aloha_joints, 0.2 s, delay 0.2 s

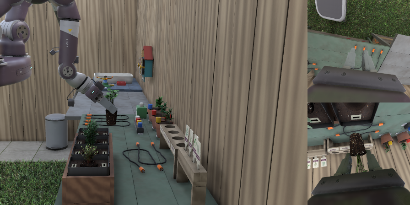R joints -16 33 42 108 7 -53 1, 486 -87 214, 75 12 -65, -15 99 0, 45. L joints 51 14 39 101 0 26 -51, 273 452 263, 0 0 -100, 0 100 0, 24. Torso joints 869. Base. Camera 454 -1405 495, 15 97 -19, 99 -14 4
[0.891, 0.239, 0.686, 1.758, -0.006, 0.456, -0.888, 0.25, -0.281, 0.577, 0.736, 1.887, 0.119, -0.919, 0.016, 0.48, 0.869, 0.000, 0.000, 0.000]

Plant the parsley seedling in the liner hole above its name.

[0.890, 0.240, 0.686, 1.757, -0.006, 0.456, -0.886, 0.25, -0.400, 0.565, 0.867, 1.980, 0.203, -1.123, 0.079, 0.47, 0.869, 0.000, 0.000, 0.000]
